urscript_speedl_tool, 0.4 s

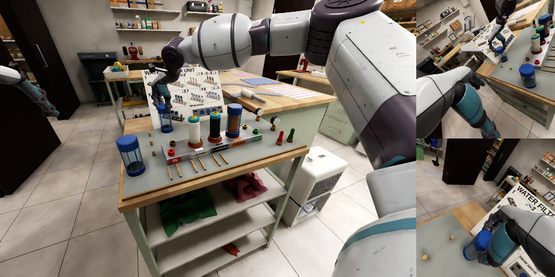R -200 259 692, 0 100 0, -67 0 75, 52, tips 22 23 153, 34 95 155, 9 95 154. L -445 165 343, 1 100 1, -14 1 -99, 119, tips 21 14 152, 30 -130 154, 6 -130 154. Camera 390, 0 52 85, 100 0 0

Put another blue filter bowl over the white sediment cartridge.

speedl(in_tool([0.000, -0.028, -0.082, 0.00, 0.00, -0.02]), a=5) # right
rq_move(176) # right
set_thumb([0.000, 0.000, 0.000]) # right
set_index([0.000, -0.007, 0.000]) # right
set_middle([-0.002, -0.006, -0.001]) # right
speedl(in_tool([0.000, 0.000, 0.000, 0.00, 0.00, 0.00]), a=5) # left
rq_move(0) # left
set_thumb([0.000, 0.000, 0.000]) # left
set_index([0.000, 0.000, 0.000]) # left
set_middle([0.000, 0.000, 0.000]) # left
